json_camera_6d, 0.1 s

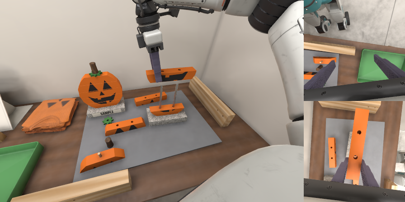R 22 -101 468, 17 73 66, 17 64 -75, 37. L -365 152 183, 0 76 65, -87 32 -38, 128. Base. Head -30 41. Camera 493, 0 -76 -65
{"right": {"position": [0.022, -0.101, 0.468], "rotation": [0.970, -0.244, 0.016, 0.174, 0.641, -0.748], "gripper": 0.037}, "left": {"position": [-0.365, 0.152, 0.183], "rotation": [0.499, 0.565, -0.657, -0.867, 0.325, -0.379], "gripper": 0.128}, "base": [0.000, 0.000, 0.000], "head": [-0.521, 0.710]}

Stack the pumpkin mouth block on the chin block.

{"right": {"position": [0.021, -0.095, 0.472], "rotation": [0.971, -0.241, 0.011, 0.168, 0.642, -0.748], "gripper": 0.000}, "left": {"position": [-0.365, 0.152, 0.183], "rotation": [0.499, 0.565, -0.657, -0.867, 0.325, -0.379], "gripper": 0.128}, "base": [0.000, 0.000, 0.000], "head": [-0.521, 0.710]}
